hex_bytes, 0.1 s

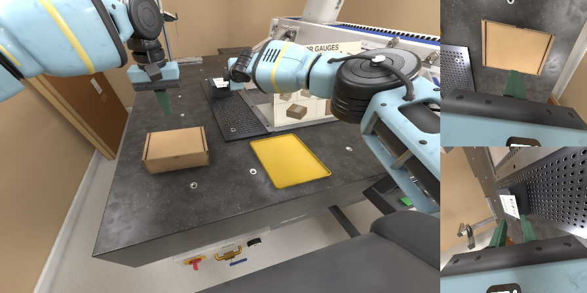R 40 267 674, -19 53 82, 12 85 -52, 30. L -156 237 381, 3 100 1, -99 3 -15, 0. Base. Head -14 46. Camera 399, 0 72 70, 100 0 0

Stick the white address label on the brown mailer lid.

8027FB802800800800BB080A7ED7FA7FB8097EEFFF800800800800800
